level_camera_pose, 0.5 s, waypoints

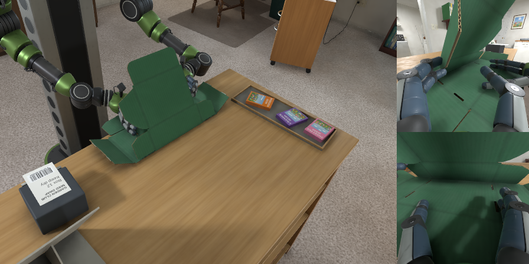R -112 730 825, 85 15 -51, -50 -7 -86, 126, tips 0 -75 145, 12 74 147, -12 74 146. L -9 676 917, -5 -9 -99, -99 10 4, 66, tips 0 42 146, 12 -44 147, -12 -39 146. Base. Camera 746, 6 68 73, 100 -9 0
R472682456585515449450493414126t500500500i500500500m500500500 L498669479495491401401510504066t500500500i500500500m500500500 B500500500

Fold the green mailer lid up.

R472685456584517448449492414126m500495503 L499666478495498400400502505051i500519497m500492500
